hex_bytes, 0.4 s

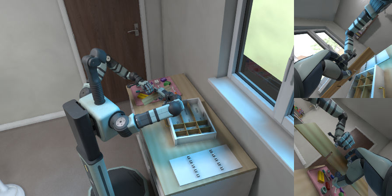R -19 1039 1394, -45 71 54, -46 -71 54, 30, tips 13 10 91, 13 69 91, 5 37 54, -8 36 48. L -73 1005 1382, 46 70 -55, -45 72 53, 20, tips 13 -23 105, 18 -56 106, 4 -56 105, -10 -56 102. Base. Camera 2025, -5 60 79, 100 9 0

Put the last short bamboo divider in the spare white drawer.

800800800800800800D0280780D7FA7FA7F27FC8008008008008008007FE8028E7800800800BE3800800800800800800800800800800800800800800800
